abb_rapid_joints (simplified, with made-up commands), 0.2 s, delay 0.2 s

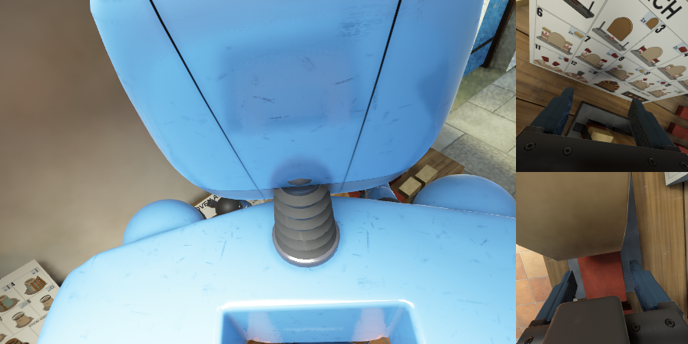R joints 2 37 47 11 -93 -129, 608 -194 125, -15 20 -97, 81 59 0, 78. L joints 1 -6 126 0 -96 -126, 466 224 241, 42 1 -91, 75 -57 34, 78. Torso joints 815. Base. Camera -161 -3 1194, 66 14 -74, 2 -99 -16
T_ROB_R: MoveAbsJ [2.3,37.2,46.7,10.9,-92.9,-128.6], v10, fine, tool0;
T_ROB_R: g_MoveTo 77.7;
T_ROB_L: MoveAbsJ [1.2,-5.9,126.3,-0.1,-95.6,-126.0], v10, fine, tool0;
T_ROB_L: g_MoveTo 77.7;
Set_torso [815.3];
Set_base [0.0,0.0,0.0];

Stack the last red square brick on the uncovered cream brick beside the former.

T_ROB_R: MoveAbsJ [7.9,33.7,61.8,15.7,-100.7,-131.7], v400, fine, tool0;
T_ROB_L: MoveAbsJ [13.2,-9.9,128.1,-1.8,-91.9,-111.5], v300, fine, tool0;
Set_base [0.1,-0.2,0.0];
